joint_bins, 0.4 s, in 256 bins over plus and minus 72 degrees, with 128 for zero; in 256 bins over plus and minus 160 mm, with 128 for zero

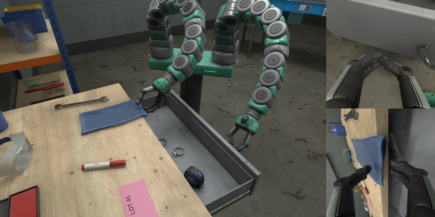R joints -2 13 -30 19 -17 18 -75, 733 -86 165, 56 -60 -57, -39 42 -82, 42, tips 0 -30 145, 12 29 146, -12 29 146. L joints -11 14 36 20 3 8 0, 758 309 37, 60 -37 -71, -52 -85 0, 0, tips 0 5 145, 12 -4 146, -12 -5 146. Camera 1422 225 694, -77 -25 -59, -29 96 -3

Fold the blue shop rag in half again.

131 129 128 127 125 128 128 76 128 127 128 128 129 128 128 129 128 128 128 128 128 128 128 128 0 128 128 128 128 128 128 128 128 128
